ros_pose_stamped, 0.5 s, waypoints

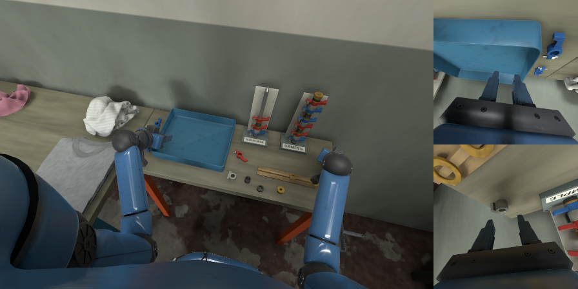R 619 -322 58, 65 -27 -71, 39 92 0, 50. L 547 342 83, 69 -16 -71, 22 98 -1, 31. Base. Camera 100 17 756, 56 13 -82, 23 -97 0
right_pose: {position: {x: 0.6188, y: -0.3224, z: 0.0582}, orientation: {x: 0.185, y: 0.907, z: -0.074, w: 0.372}}
right_gripper: {position: 0.0496}
left_pose: {position: {x: 0.5472, y: 0.3422, z: 0.0833}, orientation: {x: 0.099, y: 0.919, z: -0.044, w: 0.380}}
left_gripper: {position: 0.0309}
base: {forward: 0.0000, left: 0.0000, turn_left: 0.000}

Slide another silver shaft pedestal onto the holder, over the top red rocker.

right_pose: {position: {x: 0.6190, y: -0.3164, z: 0.0616}, orientation: {x: 0.472, y: 0.795, z: -0.197, w: 0.328}}
left_pose: {position: {x: 0.5239, y: 0.4330, z: 0.0676}, orientation: {x: 0.114, y: 0.917, z: -0.047, w: 0.379}}
base: {forward: 0.0001, left: 0.0000, turn_left: 0.000}
